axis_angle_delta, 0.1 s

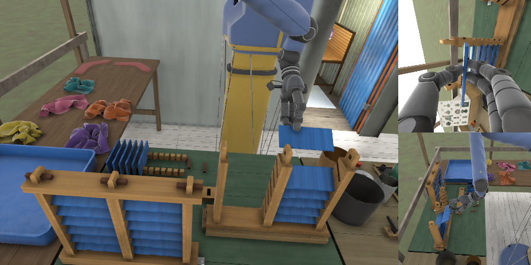R 785 -8 1177, 81 2 -59, -59 1 -81, 2, tips 0 -12 176, 15 13 177, -15 13 178. Base. Camera 1442 -305 1613, -81 -2 -59, -5 100 4

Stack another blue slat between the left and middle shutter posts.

position: 1.6 0.6 -0.6; rotation: 0.00 -0.35 0.94 1.9; gripper: 0.0; thumb: 0.0 1.8 -0.9; index: 0.0 -1.6 -0.7; middle: 0.0 -1.7 -0.7
base: 0.0 0.0 0.0
